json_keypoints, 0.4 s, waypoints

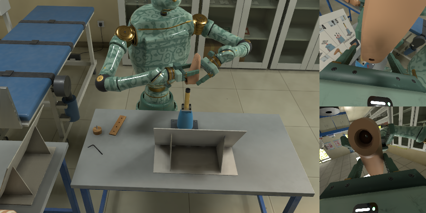R 459 7 1109, 2 100 0, -100 2 -1, 57. L 459 13 1050, -1 -87 -50, -100 1 0, 92. Base. Camera 1544 -666 1868, -71 32 -62, 40 92 1
{"right": {"points": [456.7, -113.3, 1108.8, 497.7, 5.9, 1109.1, 420.7, 7.5, 1108.6]}, "left": {"points": [459.5, 117.1, 1110.2, 402.7, 13.6, 1050.3, 514.5, 12.9, 1049.9]}, "base": [0.0, 0.0, 0.000]}

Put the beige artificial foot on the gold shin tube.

{"right": {"points": [456.5, -113.5, 1108.9, 492.6, 5.8, 1109.3, 425.4, 7.2, 1108.9]}, "left": {"points": [459.3, 110.1, 1105.7, 402.7, 6.4, 1045.8, 514.6, 5.9, 1045.6]}, "base": [0.1, 0.1, 0.000]}
